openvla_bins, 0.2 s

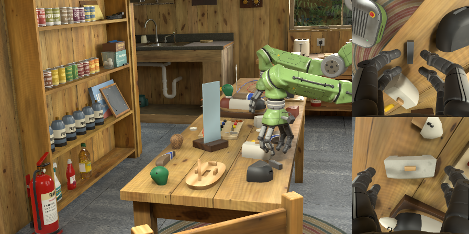R 424 -38 2208, 4 97 24, -99 8 -14, 125, tips 18 -71 147, 18 70 147, -18 70 147, -18 -70 147. L 349 113 1649, 4 97 23, -90 14 -42, 34, tips 18 25 147, 18 -25 147, -18 -25 147, -18 25 147. Base. Camera 1375, -4 -97 -23

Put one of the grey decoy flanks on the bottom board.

128 128 128 128 128 128 252 128 128 128 128 128 128 128 128 128 128 128 128 128 132 129 128 128 128 69 128 128 128 128 128 128 128 128 128 128 128 128 128 128 128
